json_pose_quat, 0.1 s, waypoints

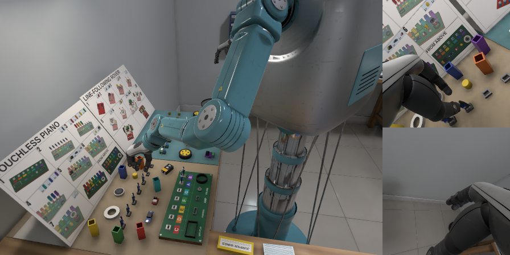R 543 -165 255, 0 0 -100, 100 0 0, 96, tips 15 -12 123, 21 106 124, 4 106 125. L 278 503 74, 0 0 -100, -76 -65 0, 8, tips 15 -31 125, 15 -63 125, 6 -43 74. Base. Camera -376 774 668, 67 -52 -53, -62 -78 -2
{"right": {"position": [0.543, -0.165, 0.255], "rotation": [0.000, -0.707, -0.707, 0.000], "gripper": 0.096, "thumb": [0.015, -0.012, 0.123], "index": [0.021, 0.106, 0.124], "middle": [0.004, 0.106, 0.125]}, "left": {"position": [0.278, 0.503, 0.074], "rotation": [0.001, -0.909, 0.417, 0.000], "gripper": 0.008, "thumb": [0.015, -0.031, 0.125], "index": [0.015, -0.063, 0.125], "middle": [0.006, -0.043, 0.074]}, "base": [0.000, 0.000, 0.000]}

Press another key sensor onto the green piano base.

{"left": {"position": [0.276, 0.501, 0.048], "rotation": [-0.002, -0.909, 0.417, 0.001], "gripper": 0.007, "middle": [0.006, -0.043, 0.073]}, "base": [0.000, 0.000, -0.001]}
